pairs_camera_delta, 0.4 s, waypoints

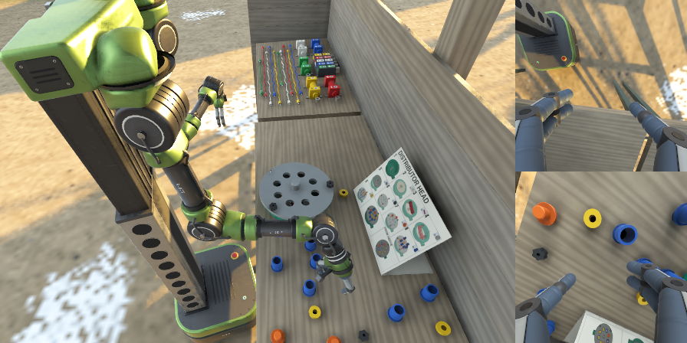R 252 359 929, 8 69 72, -61 -54 58, 72, tips 0 -45 145, 12 44 146, -12 44 147. L -186 -277 1467, 7 69 72, -4 -72 70, 79, tips 0 49 145, 12 -47 147, -12 -48 147. Base. Camera 1888, -7 -69 -72

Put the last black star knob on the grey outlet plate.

R: position x=+84 y=+136 z=-63 rotation rx=-1.0 ry=-4.5 rz=-5.2 grip=-1 thumb thumb_x=+0 thumb_y=+0 thumb_z=+0 index index_x=+0 index_y=+0 index_z=+0 middle middle_x=+0 middle_y=+0 middle_z=+0 | L: position x=+0 y=+0 z=-1 grip=-1 thumb thumb_x=+0 thumb_y=+0 thumb_z=+0 index index_x=+0 index_y=+0 index_z=+0 middle middle_x=+0 middle_y=+0 middle_z=+0 | base forward=+0 left=+0 turn_left=+0.0
